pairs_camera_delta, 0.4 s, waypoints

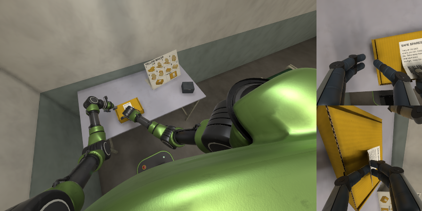R -268 44 973, -37 -30 88, -29 -86 -41, 0, tips 0 -5 144, 12 8 146, -12 8 146. L -413 36 935, -15 28 95, 97 -15 19, 18, tips 0 18 145, 12 -17 146, -12 -17 147. Base. Camera 971, 0 -50 -87

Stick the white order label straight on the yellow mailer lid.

R: position x=+0 y=+0 z=+0 thumb thumb_x=+0 thumb_y=+6 thumb_z=-3 index index_x=+0 index_y=-10 index_z=-5 middle middle_x=+0 middle_y=-8 middle_z=-4 | L: position x=+80 y=-47 z=+66 rotation rx=-5.5 ry=-3.7 rz=-15.3 grip=+1 thumb thumb_x=+0 thumb_y=+0 thumb_z=+0 index index_x=+0 index_y=+0 index_z=+0 middle middle_x=+0 middle_y=+0 middle_z=+0 | base forward=+0 left=+0 turn_left=+0.0
